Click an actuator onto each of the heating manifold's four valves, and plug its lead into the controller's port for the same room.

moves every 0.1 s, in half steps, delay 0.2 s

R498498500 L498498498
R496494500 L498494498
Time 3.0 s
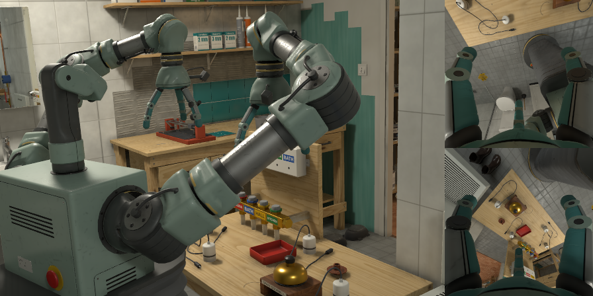C512 R526557526500600500423500564142t500418647i571541647m429541647e543524463 L467551595500600500577500437142t500582647i571459647m429459647e401516594

R496482500e500486504 L498484498e506488501
R496466498e500470504 L496466500e504470500
R498448498e500452504 L496448500e504454500
R496436498e498442504 L496434498e504442496
R498434498e498440504 L496434498e506440497
R496436498e498440506 L498436498e506442497
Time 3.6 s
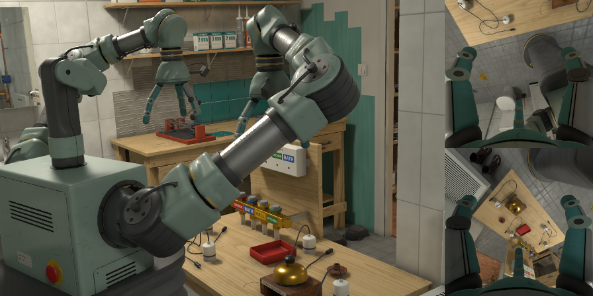C512 R526553526500600500423500564142t500418647i571541647m429541647e543520463 L467547596500600500577500437142t500582647i571459647m429459647e401512594

R498442498e500444504 L498442500e506446501
R498442500e500444504 L498442500e506446501
R498442500e499444506 L496442500e504446500
R496442500e499446506 L496444498e504446500
R496444498e502448504 L496446498e504448502
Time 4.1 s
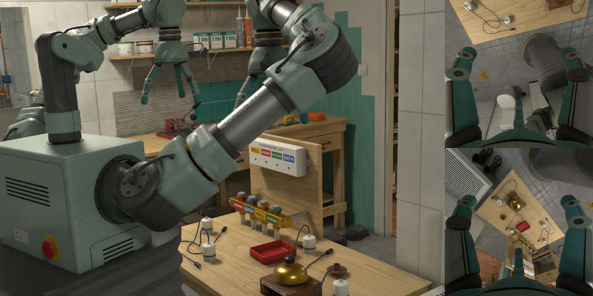C512 R526540526500600500423500564142t500418647i571541647m429541647e543507463 L467534596500600500577500437142t500582647i571459647m429459647e401499593

R496446498e504448504 L496448498e504450504
R498454498e508454505 L498454498e503454508
R498468500e508466505 L498468498e503466510
hold
hold
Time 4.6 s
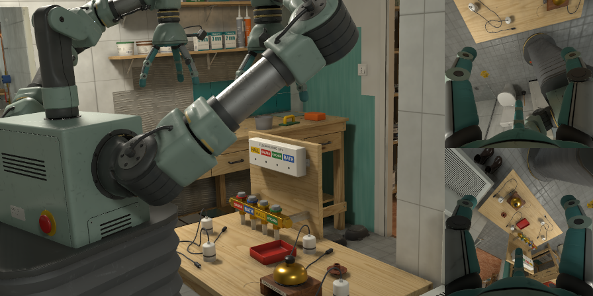C512 R526528526500600500423500564142t500418647i571541647m429541647e543496463 L467523595500600500577500437142t500582647i571459647m429459647e401488593

L496498500
hold
R496494498
hold
hold
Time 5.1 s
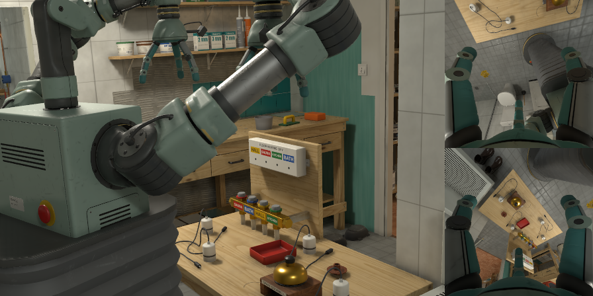C512 R527527526500600500423500564142t500418647i571541647m429541647e544494463 L467521596500600500577500437142t500582647i571459647m429459647e401486594

B503503499
B508510498
B515518496
B521526494
B528534492
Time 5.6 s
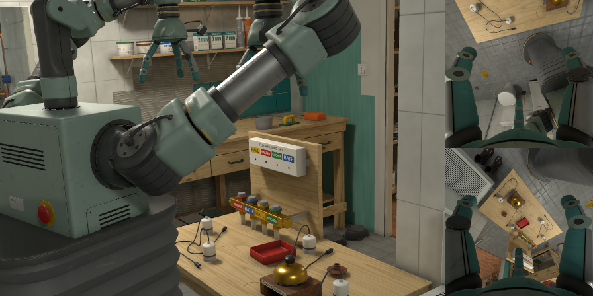C512 R527527526500600500423500564142t500418647i571541647m429541647e543494464 L467520596500600500577500436142t500582647i571459647m429459647e401486596

B533541490
B538546489
B542550488
B545553487
B546555486
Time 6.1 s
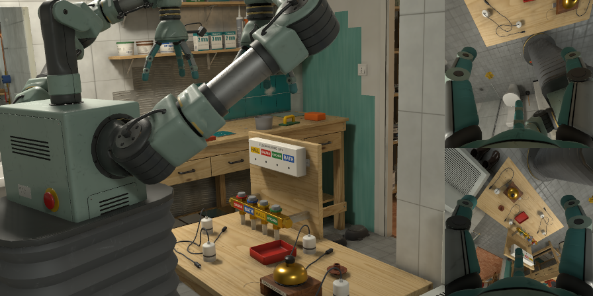C512 R523527547500600500425500566142t500418647i571541647m429541647e538493484 L466521618500600500575500434142t500582647i571459647m429459647e399486619

B547556486
B547557486
B546556487
B544553487
B541549488
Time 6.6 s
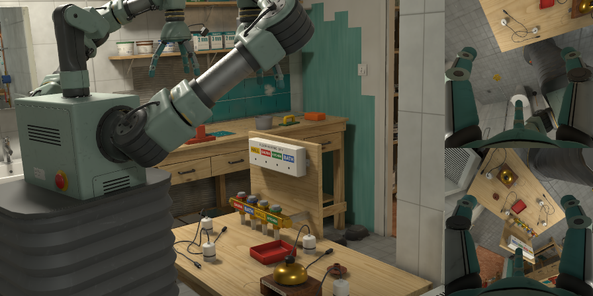C512 R520527577500600500428500570142t500418647i571541647m429541647e532494513 L466521651500600500572500431142t500582647i571459647m429459647e400486655

B537544489
B532539491
B527532492
B521525494
B515517496
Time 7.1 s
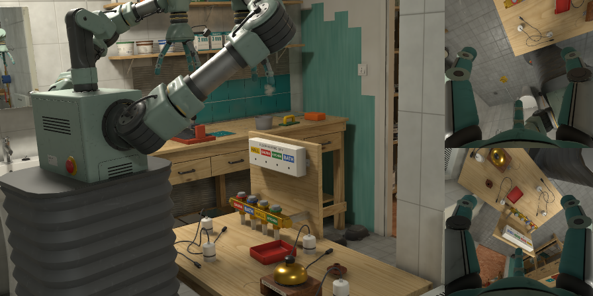C512 R517527604500600500431500572142t500418647i571541647m429541647e527494538 L467521681500600499569500428142t500582647i571459647m429459647e401486686

B508510498
hold
hold
hold
hold
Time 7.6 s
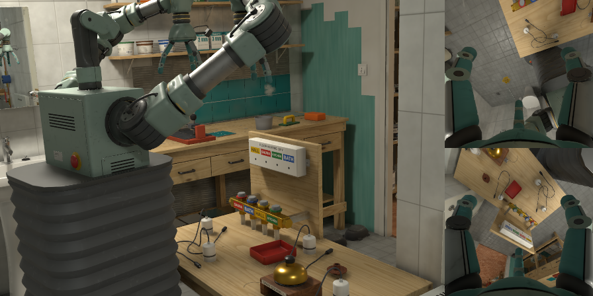C512 R517527613500600500432500573142t500418647i571541647m429541647e526494547 L468521690500600499568500427142t500582647i571459647m429459647e402485697

hold
hold
hold
hold
hold
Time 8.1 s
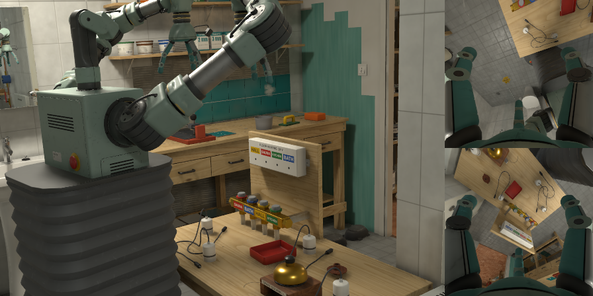C512 R518527612500600500432500573142t500418647i571541647m429541647e526494548 L468521689500600500568500427142t500582647i571459647m429459647e402486697

hold
hold
hold
R508526505500502500500t500505500i496498500m504498500 L500528498500490500500t500495500i495503500m505503500
R521558508500506500500t500512500i490494500m510494500 L502562494500478500500t500488500i489506500m511506500
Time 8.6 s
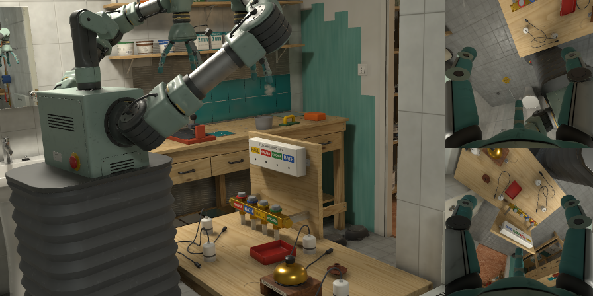C512 R517527612500600500432500573142t500418647i571541647m429541647e526494547 L468521689500600500568500427142t500582647i571459647m429459647e402486697

R537598513500510500500t500511500i490494500m510494500 L507604491500458500500t500488500i490506500m510506500
R549624516500512500500t500509499i491495499m509495499 L511632487500444500500t500491500i491505500m509505500
R555640519500516500500t500506500i491495500m509495500 L511648485500430500500t500494500i490506500m510506500
R557646517500518500500t500505500i490494500m510494500 L511654483500420500500t500495500i490506500m510506500
R555646517500520498500t500506500i490494500m510494500 L509654483500412498500t500495500i491505500m509505500
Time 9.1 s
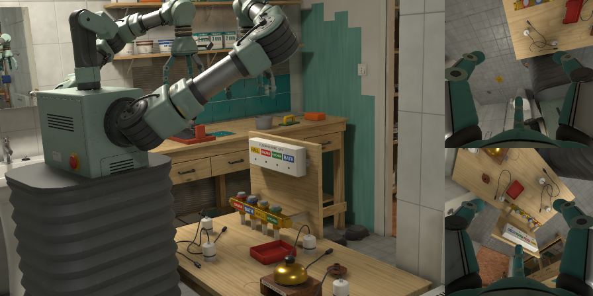C512 R523540614500600500435500576121t500431647i559534647m441534647e532502548 L469535688500600500581500441121t500569647i559466647m441466647e403494704

R553646517500520498500t500507500i490494500m510494500 L509654483500408498500t500493500i490506500m510506500
R553646519500520498500t500508500i490494500m510494500 L509654483500404498500t500492500i490506500m510506500e531624537
R555646519502522500500t500508500i490494500m510494500 L509656485500402500500t500492500i490506500m510506500
R557646519502522500500t500508500i490494500m510494500 L511656485500402500500t500491500i490506500m510506500
R557646519502522500500t500508500i490494500m510494500 L511656485500402500500t500491500i490506500m510506500
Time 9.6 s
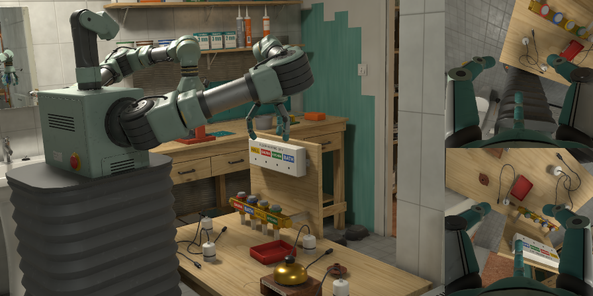C512 R535571618500600499446500584091t500442647i544525647m456525647e539521549 L472568685500600500600500498091t500558647i544475647m456475647e409517714

R557646519500520498500t500508500i495497500m505497500 L511654483500404498500t500492500i495503500m505503500
R555646519500520498500t500511500i495498500m505498500 L511654483500406498500t500489500i496502500m504502500
R555646519500520498500t500512500 L509654485500412498500t500488500
R551644516500518498500t500504499i492496498m508496498 L509654485500418500500t500490498i485509496m515509496
R549636516500516498500t500517495i477486490m523486490 L509646487500428500500t500497500i499501500m501501500
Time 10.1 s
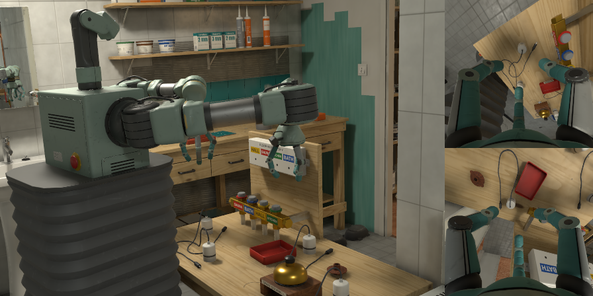C512 R548603622500600500460500592064t500455647i533519647m467519647e543540552 L475601682500600500577500563064t500544647i533481647m467481647e414543717

R543624514502512498500t500505499i496497499m504497499 L509632487500438500500t500499500
R533600511502510498500t500500501i508504502m492504502 L507604491500456498500
R521572508 L503574492500470498500
R510538503500504498500 L500540496502484498500i501499500m499499500
Ri503502501m497502501
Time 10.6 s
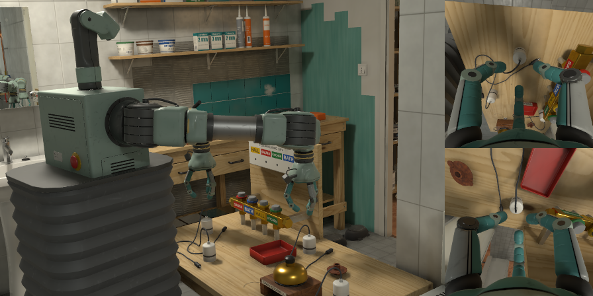C512 R558631626500600500470500596041t500468645i523513644m477513644e542556558 L478631679499600500537501593054t500536647i530483647m470483647e416567713

R498500500
R498498500500500500500 L496498500500500500500
hold
hold
hold
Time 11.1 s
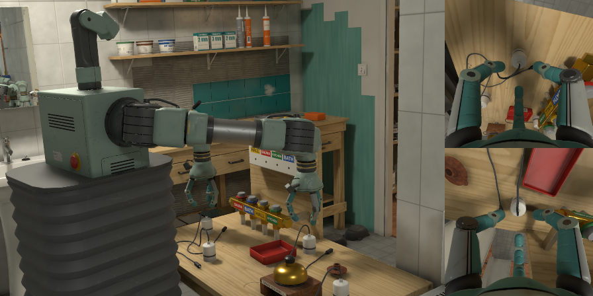C512 R560636626500600500472500596055t500465646i531518647m469518647e542560560 L478636679500600501530499595055t500536647i531482647m469482647e417571712

R496496500
Re499496508
R494492499 L496494500
R494492499
R494492501
L496496500
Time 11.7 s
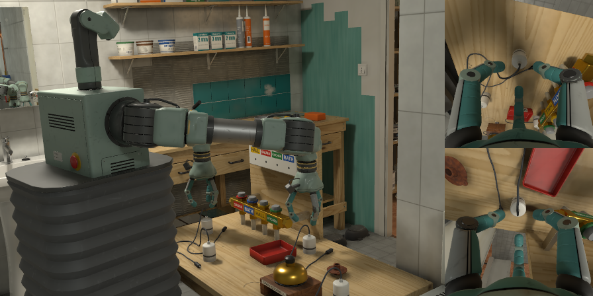C512 R560636626500600500472500596055t500465646i531518647m469518647e542559560 L478636679500600500530500595055t500536647i531482647m469482647e416571712

hold
hold
R498500500
R500516498
R502538498
R502566496
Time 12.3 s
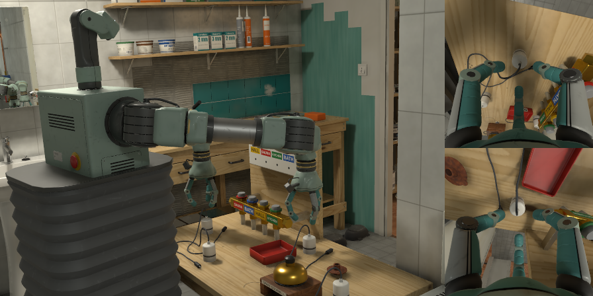C512 R559636626500600500472500596055t500465646i531518647m469518647e542559560 L478636679500600500530500595055t500536647i531482647m469482647e416570712

R500584498
R498580498
R498562500t500503500i496498500m504498500
R498534500t500511500i490494500m510494500
Rt500511500i490494500m510494500
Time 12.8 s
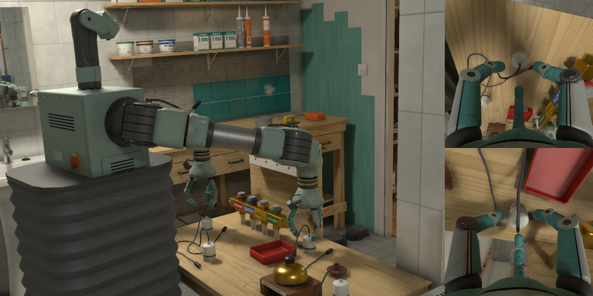C512 R560649626500600500472500596055t500465646i531518647m469518647e540566562 L478636679500600500530500595055t500536647i531482647m469482647e416570712

Rt500511500i490494500m510494500
Rt500503499i495497498m505497498
Rt500518490i476486485m524486485
Rt500532479i461477467m539477467
Rt500538474i456475459m544475459
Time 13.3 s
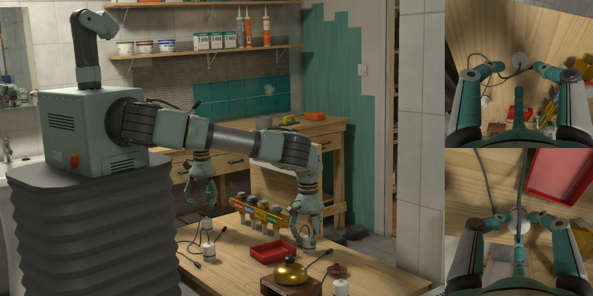C512 R560654626500600500472500596035t500474647i522513647m478513647e540569563 L478636679500600500530500595055t500536647i531482647m469482647e416570712

R496492500m543476460
R496474498t500536476i457475460
R496446498t500535477
R498406500500496500500
R496374502500492500500
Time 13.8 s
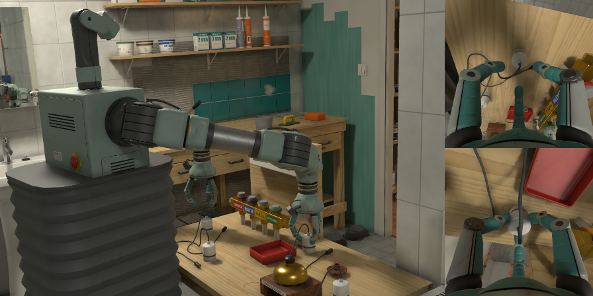C512 R560652626500600500472500596032t500477645i521513646m479512646e540569563 L478636679500600500530500595055t500536647i531482647m469482647e416570712

R485354507500482500500
R469350513500472500500
R437370531500462500500
R411396551500456500500
R399432580500456500500e494458576
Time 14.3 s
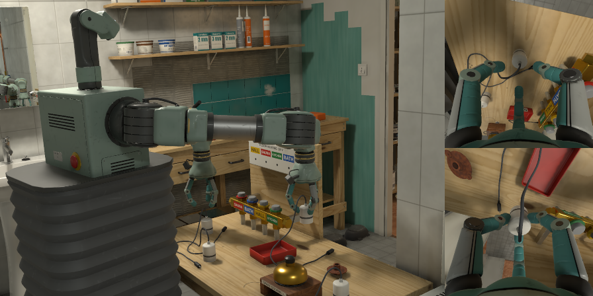C512 R559630627500600500464500593032t500476645i521513646m479512646e542555559 L478636679500600500530500595055t500536647i531482647m469482647e416570712

R403460602500458500500
R422488612498464500500
R441508605500472502500
R466520575500484500500
R481528541
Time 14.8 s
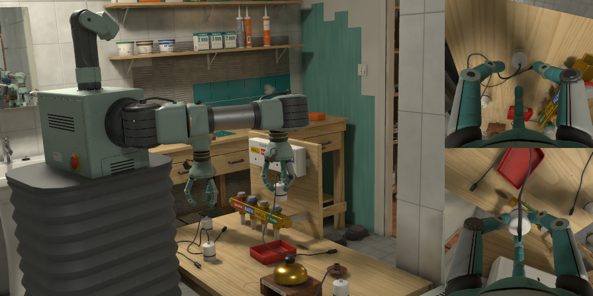C512 R540616646500600500436500577032t500476645i521513646m479512646e541546573 L478636679500600500530500595055t500536647i531482647m469482647e416571712

R493520511
R496510500
hold
hold
hold
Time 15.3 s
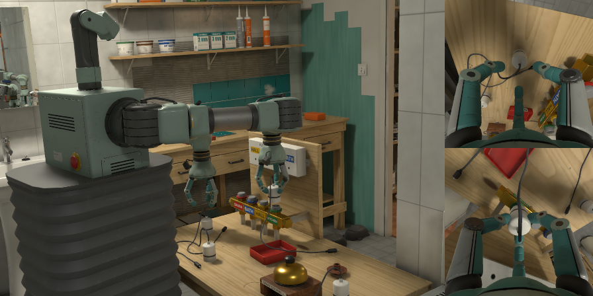C512 R536620653500600500432500574032t500476645i521513646m479512646e538549583 L478636679500600500530500595055t500536647i531482647m469482647e416571712

hold
hold
R498498498
R500498496
Ri458474459
hold
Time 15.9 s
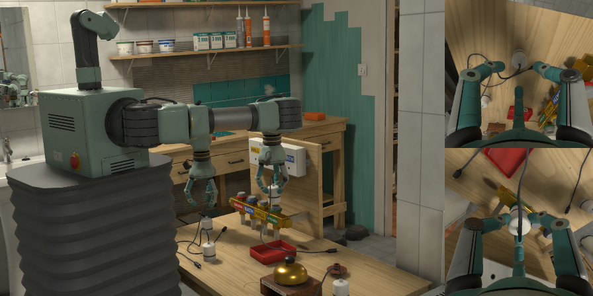C512 R536620653500600500432500574032t500476645i521513646m479512646e538549583 L478636679500600500530500595055t500536647i531482647m469482647e416571712

hold
hold
R498510500
R500524500
R500536500
R500540500
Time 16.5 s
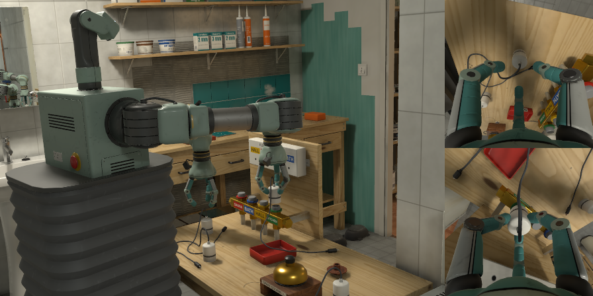C512 R537621653500600500433500574032t500476645i521512646m479512645e538549583 L478636679500600500530500595055t500536647i531482647m469482647e416571712

R498538500
R496538498
R494536496
R495542494i457476461m542476461
R497542494
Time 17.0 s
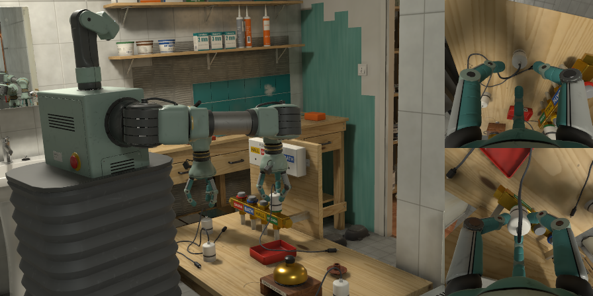C512 R538627654501600501433500574032t500476644i521512645m480512645e537554584 L478636679500600500530500595055t500536647i531482647m469482647e416571712

R495540494
R495540494
hold
hold
R496516496
R496496498
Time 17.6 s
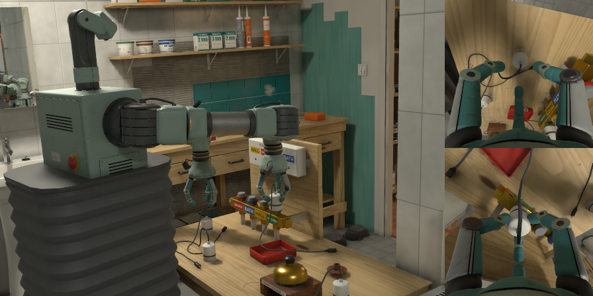C512 R538628654501600501433500574032t500476644i521512644m479511644e537555585 L477636679500600500530500595055t500536647i531482647m469482647e416571712

R498492500
R496492500
hold
hold
hold
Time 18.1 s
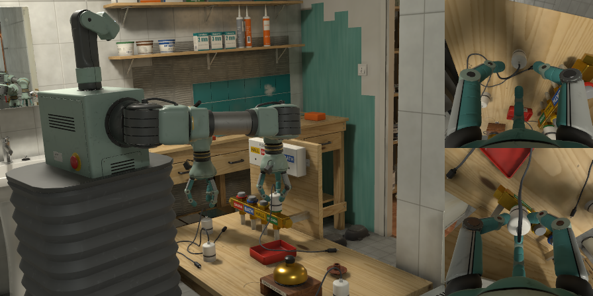C512 R538628654500600500433500574032t500476644i521512645m480511644e537554585 L478636679500600500530500595055t500536647i531482647m469482647e416571712

hold
R496498498 L500518496
R496502498t500529484i465480474m535480474 L503540492
Rt500510496i486492494m514492494 L503572492
Rt500499500i500500501m500500501 L501586494
Rt500498500i501501500m499501500 L498584498
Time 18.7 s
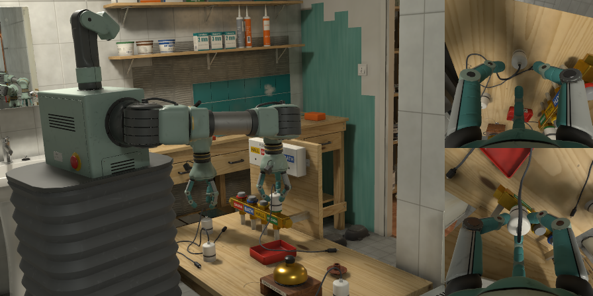C512 R538628654500600500432500574032t500476644i521512645m479511645e537554584 L478638679500600500530500595055t500536647i531482647m469482647e417572711

R498498498t500498500i502501500m498501500 L498564498t500496500i496502500m504502500
R498472498t500497500i503502500m498502500 L498536498t500488500i489506500m511506500
R496438498t500495501i505503500m495504500 Lt500488500i489506500m511506500
R483396491500498500500t500494501i506504500m494504500 Lt500488500i490506500m510506500
R468380473500496500500i505503501m495503501 Lt500493496i489507494m511507494
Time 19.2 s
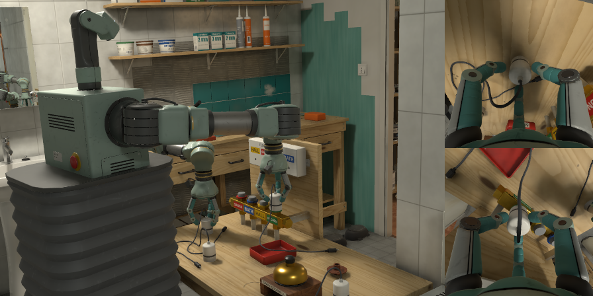C512 R538627654500600500432500574040t500471645i524513645m476513646e537554584 L479654678500600500530500595046t500531647i527484647m473484647e416581708

R451404438500488500500t500498501i503502501m497502501 Lt500480488i472517481m527516481
R448446399500482500500t500499501 L498496500t500467478i460524464m540523464
R475486365498476502500t500499501 L500476500t500464476i459524462m541522463
R513504351498472502500 L500448500t500465477i459524463m541522464
R545512343498468502500 L500408498t500470482i463522470m536519472
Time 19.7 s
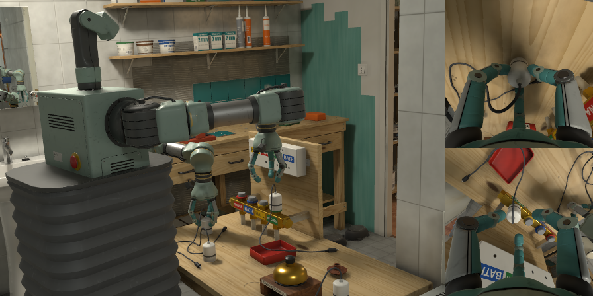C512 R531608646501600501429500570053t500466646i530517646m470517647e540542576 L478654678500600500530500595033t500525645i521488646m479489645e416582708

R559514344500466500500 L502376500t500475487i468520477m532517478
R563514345500464500500 L510354505t500472484i464522472m536519473
R563514349500464500500e482500354 L521352514t500468481i461524466m539521468
R563514349498462500500e473498363 L548370528t500465477i458525460m542523462
R563514349498462500500 L579396545
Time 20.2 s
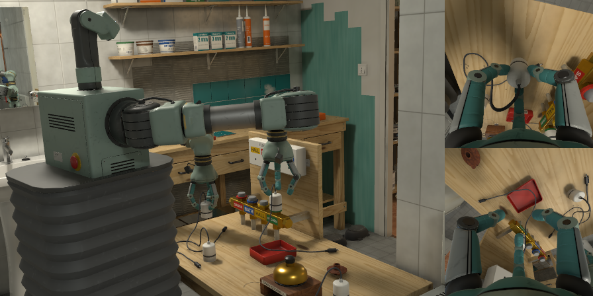C512 R539610615500600501415500552054t500465647i530517646m470517647e543542544 L479636678500600501530499595032t500524645i521487646m479489645e418571711

R563514349498462500500 L607432559
R565514349500462500500 L621460568i458526461
R565514349500462500500 L617488566
R563516349500464498500 L600508557
R558530354498466498500 L565522540
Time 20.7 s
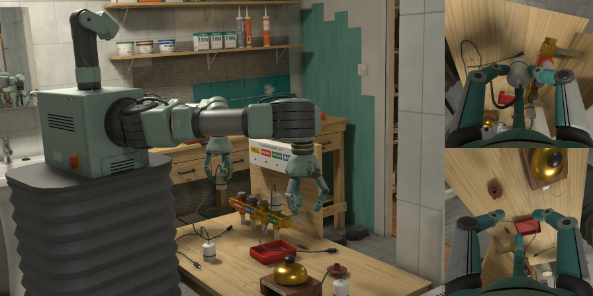C512 R553614583500600500404499527054t500465647i530517646m470517647e535543515 L496616687499600500530500595032t500524645i521487646m479489645e429555708

R553552366498468498500 L532528521
R541580397498472500500 L509522509
R526596432500478500500
R513586465500484498500 L498502502
R503564486500490498500
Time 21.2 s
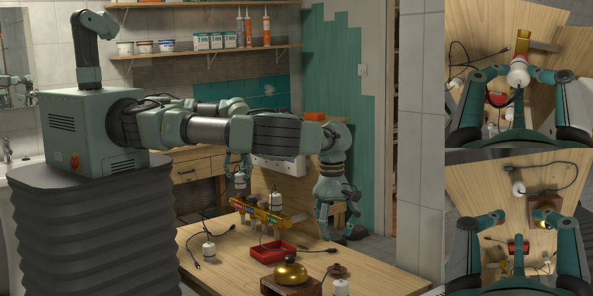C512 R565623554499600500400499504054t500465647i530517646m470517647e524547498 L510620695499600500530500595032t500524645i521487646m479489645e440556699

R498534496
R496514500
Li458526460m542522463
hold
hold
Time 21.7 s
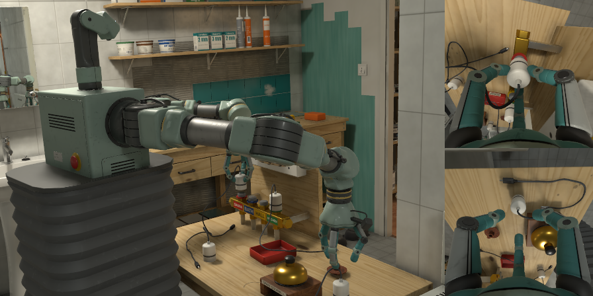C512 R567636549500600500400500496054t500465647i530517646m470517647e525549499 L511621695500600500530500595032t500524645i521487646m479489645e440556699

hold
hold
hold
R498496502
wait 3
R496496500 L498510500
L500524502
L500538500
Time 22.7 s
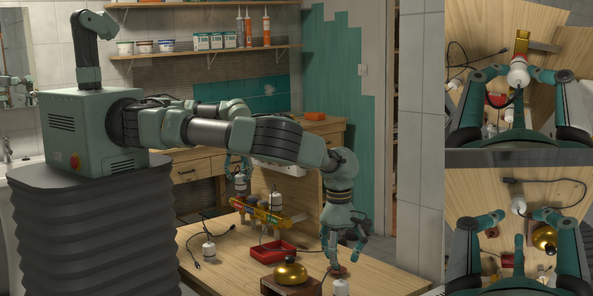C512 R567636549500600500400500496054t500465647i530517646m470517647e525549499 L510621695500600500530500595032t500524644i521487646m479488645e440556699

L498542502
L496540500
L496536500
L496534500
L496542500t500466479i459527461m542522463
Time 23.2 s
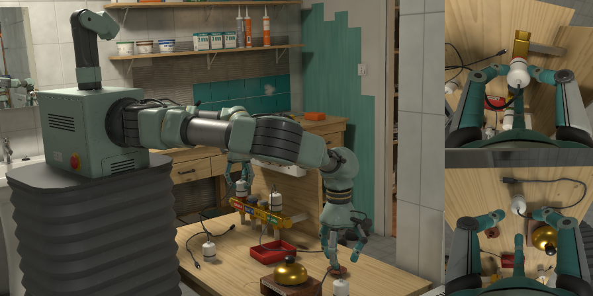C512 R567636549500600500400500496054t500465647i530517646m470517647e525549499 L511628695500600500530500595032t500524644i521487645m480488645e440561698

L496542500t500466478i458525463m541524463
hold
hold
L496516500
L496494500e498504500
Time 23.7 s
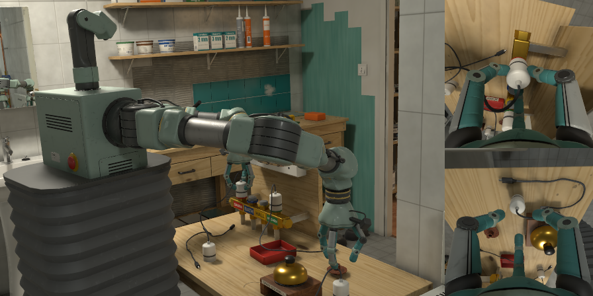C512 R567636549500600501400500496054t500465647i530517646m470517647e526549500 L511628695501600501530499595032t500524644i521487644m480488644e441561697

L496492500e496500502
L496492500e500502500
hold
hold
hold
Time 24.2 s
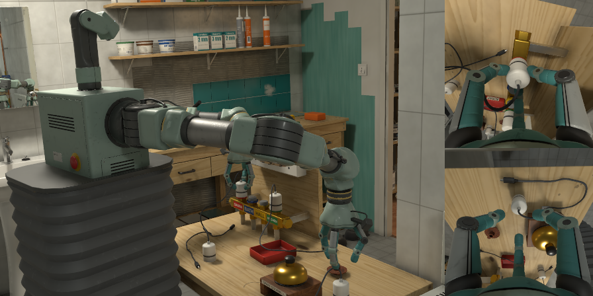C512 R568636550500600500400500496054t500465647i530517646m470517647e525549499 L511628695499600500530500595032t500523644i521487645m480488644e441561697

hold
R498516498 L498498500
R499538494 L498502500t500473485i465521475m534519475
R499568494e522510530 Lt500490496i486508494m513508494
R498584496 Lt500501500i500500501m500500501
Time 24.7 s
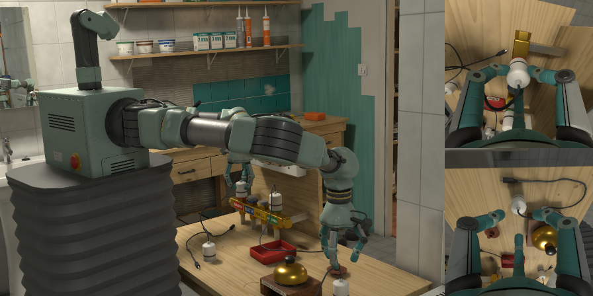C512 R567636549500600500400500496054t500465647i530517646m470517647e525549499 L511628695499600500530500595032t500524644i521487645m480488644e440562698

R498578500 Lt500502500i501499500m499499500
R498560500t500504500i497498500m504498500 L496498500t500503500i502499500m498499500
R498534500t500512500i490494500m510494500 L496472500t500503500i502499500m497499500
Rt500512500i490494500m510494500 L492438497t500503500i503499500m496498500
Rt500511500i490494500m510494500 L483396491t500504501i504498500m494497500
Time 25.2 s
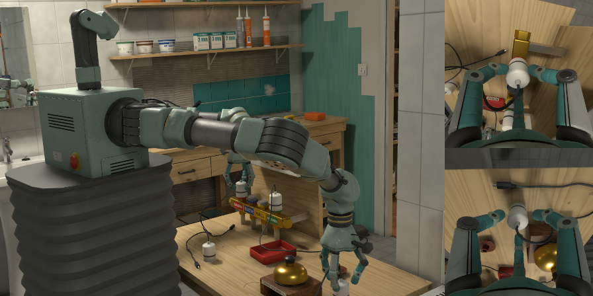C512 R567651548500600500400500496054t500465647i530517646m470517647e529552505 L511628695500600500530500595037t500526644i524486646m478487645e441562697

Rt500508496i489494495m511493494 L462378479t500505502i504498501m495497501
Rt500522487i472484481m528483480 L427396466i503498501m496498501
R496496500t500535476i459477463m541476462 L393432455t500503501m497498501
R496478500t500538474i458476461m543475460 L363460456
R496452502t500537475m542475461 L348466465i501500500
